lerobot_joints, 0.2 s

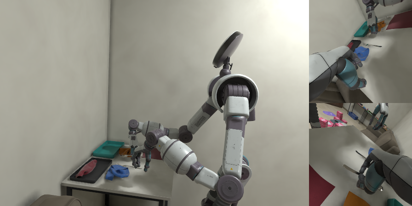R joints 38 14 -14 76 57 -100 -86, 655 -149 35, 0 -1 -100, -22 98 -1, 0, tips 24 46 133, 27 68 136, 9 55 83. L joints 10 33 -9 125 39 -77 -6, 513 211 131, 0 0 -100, -83 55 0, 48, tips 21 -24 153, 30 -92 154, 6 -93 154. Torso joints 554. Base. Camera 266 1400 704, 16 -98 -14, -98 -17 6
{"right_j1.pos": 38.2, "right_j2.pos": 14.4, "right_j3.pos": -14.3, "right_j4.pos": 75.9, "right_j5.pos": 56.7, "right_j6.pos": -99.9, "right_j7.pos": -85.6, "right_grip.pos": 0, "right_thumb_x.pos": 24.1, "right_thumb_y.pos": 45.7, "right_thumb_z.pos": 133.2, "right_index_x.pos": 27.4, "right_index_y.pos": 67.6, "right_index_z.pos": 135.6, "right_middle_x.pos": 8.7, "right_middle_y.pos": 54.5, "right_middle_z.pos": 83.2, "left_j1.pos": 9.8, "left_j2.pos": 32.7, "left_j3.pos": -9.3, "left_j4.pos": 125.0, "left_j5.pos": 39.1, "left_j6.pos": -76.9, "left_j7.pos": -5.7, "left_grip.pos": 40, "left_thumb_x.pos": 21.0, "left_thumb_y.pos": -24.0, "left_thumb_z.pos": 153.1, "left_index_x.pos": 30.3, "left_index_y.pos": -92.2, "left_index_z.pos": 154.5, "left_middle_x.pos": 5.8, "left_middle_y.pos": -92.6, "left_middle_z.pos": 154.3, "t1.pos": 554.2, "forward.pos": 0.0, "left.pos": 0.0, "turn_left.pos": 0.0}

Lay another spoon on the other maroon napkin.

{"right_j1.pos": 38.4, "right_j2.pos": 14.5, "right_j3.pos": -14.2, "right_j4.pos": 76.8, "right_j5.pos": 57.0, "right_j6.pos": -100.6, "right_j7.pos": -84.8, "right_grip.pos": 0, "right_thumb_x.pos": 24.2, "right_thumb_y.pos": 47.4, "right_thumb_z.pos": 132.4, "right_index_x.pos": 27.4, "right_index_y.pos": 64.9, "right_index_z.pos": 134.3, "right_middle_x.pos": 8.7, "right_middle_y.pos": 54.5, "right_middle_z.pos": 83.6, "left_j1.pos": 9.8, "left_j2.pos": 32.7, "left_j3.pos": -9.3, "left_j4.pos": 125.0, "left_j5.pos": 39.1, "left_j6.pos": -76.9, "left_j7.pos": -5.7, "left_grip.pos": 41, "left_thumb_x.pos": 21.1, "left_thumb_y.pos": -23.7, "left_thumb_z.pos": 153.1, "left_index_x.pos": 30.3, "left_index_y.pos": -92.3, "left_index_z.pos": 154.4, "left_middle_x.pos": 5.8, "left_middle_y.pos": -92.3, "left_middle_z.pos": 154.1, "t1.pos": 554.2, "forward.pos": 0.0, "left.pos": -0.2, "turn_left.pos": 0.0}
